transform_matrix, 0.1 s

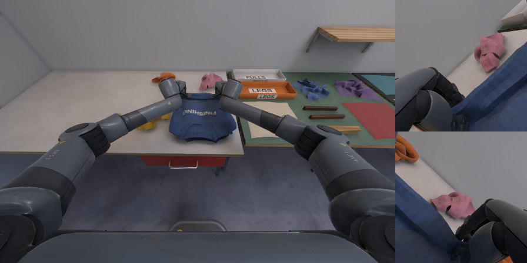R 782 -121 867, 31 -1 -95, 94 12 31, 6, tips 16 36 123, 24 58 126, 6 60 126, -13 49 119. L 787 89 865, 30 -2 -95, -94 15 -30, 4, tips 15 -39 122, 25 -59 125, 6 -60 125, -13 -55 122. Base. Head 0 52. Camera 125 0 1358, 62 0 -78, 0 -100 0
right matrix: -0.109 0.943 0.313 0.782 0.993 0.116 -0.005 -0.121 -0.042 0.310 -0.950 0.867; gripper: 0.006; thumb: 0.016 0.036 0.123; index: 0.024 0.058 0.126; middle: 0.006 0.060 0.126; ring: -0.013 0.049 0.119
left matrix: -0.146 -0.941 0.305 0.787 -0.989 0.147 -0.020 0.089 -0.026 -0.304 -0.952 0.865; gripper: 0.004; thumb: 0.015 -0.039 0.122; index: 0.025 -0.059 0.125; middle: 0.006 -0.060 0.125; ring: -0.013 -0.055 0.122
base: 0.000 0.000 0.000
head: 0.002 0.901

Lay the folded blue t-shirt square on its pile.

right matrix: -0.110 0.943 0.314 0.782 0.993 0.118 -0.006 -0.121 -0.043 0.311 -0.950 0.867; gripper: 0.025; thumb: 0.017 0.024 0.123; index: 0.025 0.070 0.125; middle: 0.006 0.070 0.125; ring: -0.015 0.069 0.121
left matrix: -0.146 -0.941 0.306 0.787 -0.989 0.147 -0.020 0.089 -0.026 -0.305 -0.952 0.865; gripper: 0.025; thumb: 0.017 -0.024 0.123; index: 0.026 -0.070 0.124; middle: 0.006 -0.070 0.124; ring: -0.014 -0.067 0.121
head: 0.004 0.900
